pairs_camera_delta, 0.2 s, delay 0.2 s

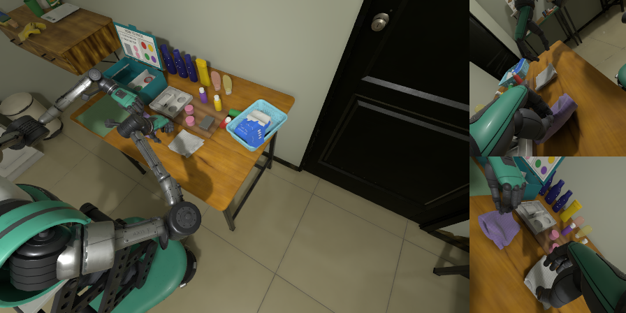R -302 -87 889, 8 50 86, 19 -85 48, 39, tips 15 20 124, 21 74 126, 4 73 125, -13 74 121, -27 76 109. L -460 -187 1015, 21 57 79, -85 -29 43, 0, tips 16 -47 121, 17 -60 126, 4 -54 124, -12 -51 121, -28 -53 109. Base. Camera 1528, -7 -51 -86

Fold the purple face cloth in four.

R: grip=+1 thumb thumb_x=+0 thumb_y=-1 thumb_z=+0 ring ring_x=+0 ring_y=+0 ring_z=+0 little little_x=+0 little_y=+0 little_z=+0 | L: position x=-28 y=+0 z=+32 rotation rx=-2.2 ry=+3.8 rz=-2.1 thumb thumb_x=+3 thumb_y=-22 thumb_z=-12 index index_x=+3 index_y=+21 index_z=-8 middle middle_x=+1 middle_y=+8 middle_z=-4 ring ring_x=+0 ring_y=+0 ring_z=+0 little little_x=+0 little_y=+0 little_z=+0 | base forward=+0 left=+0 turn_left=+0.0
